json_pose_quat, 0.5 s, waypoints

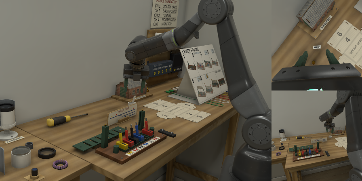R 622 -195 95, 17 -30 -94, -87 -49 0, 64. Base. Camera 104 1080 486, 36 -89 -28, -92 -39 8
{"arm": {"position": [0.622, -0.195, 0.095], "rotation": [0.088, 0.850, -0.498, 0.150], "gripper": 0.064}, "base": [0.000, 0.000, 0.000]}

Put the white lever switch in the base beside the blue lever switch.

{"arm": {"position": [0.630, -0.212, 0.024], "rotation": [0.088, 0.852, -0.493, 0.151]}}
